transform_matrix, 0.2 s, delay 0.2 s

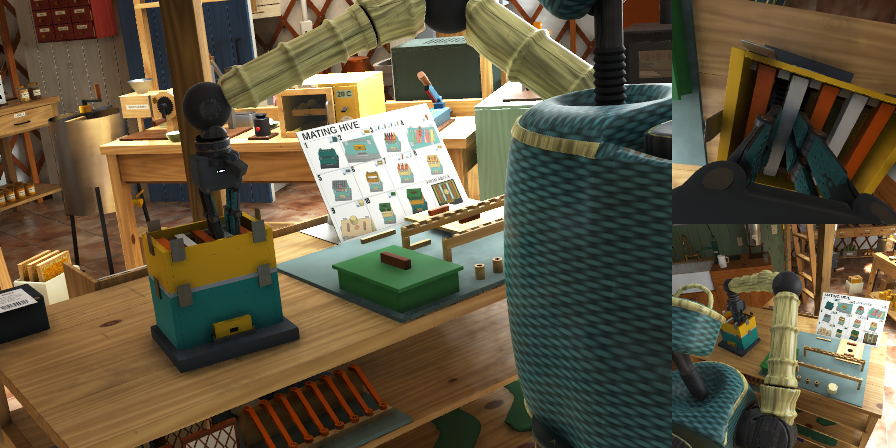R 674 305 203, 0 0 -100, 20 98 0, 17. Base. Camera -737 1053 654, 78 -56 -28, -60 -79 -10
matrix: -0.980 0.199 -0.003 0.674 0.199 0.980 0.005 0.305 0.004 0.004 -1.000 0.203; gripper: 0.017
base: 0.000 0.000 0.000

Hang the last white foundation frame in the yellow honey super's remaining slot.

matrix: -0.980 0.199 -0.005 0.674 0.199 0.980 0.005 0.305 0.006 0.004 -1.000 0.202; gripper: 0.033
